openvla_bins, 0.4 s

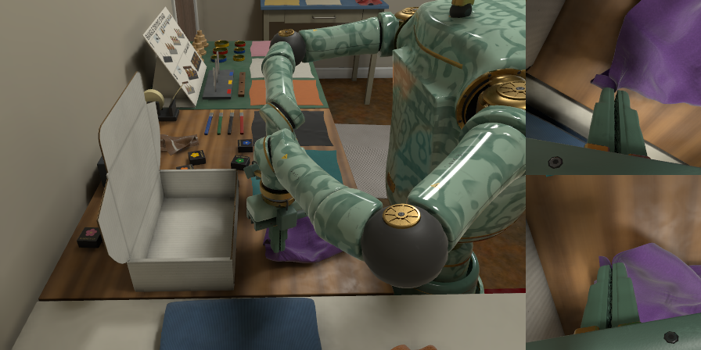R 37 53 927, -1 82 57, 99 -7 11, 1. L 30 138 807, 1 83 56, 92 -22 32, 2. Base. Camera 648, 0 -82 -57

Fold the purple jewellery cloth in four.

121 96 126 127 142 138 0 127 107 111 128 90 102 10 128 128 128
